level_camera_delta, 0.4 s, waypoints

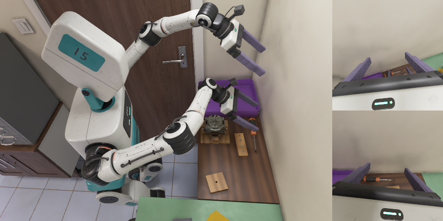R 278 763 577, 77 60 -20, -26 0 -97, 128. L 274 504 636, 73 65 -22, -29 0 -96, 128. Base. Camera 970, -11 75 65, 99 15 0

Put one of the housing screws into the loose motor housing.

R500499501500500500500 L498498501500500500500 B518500492
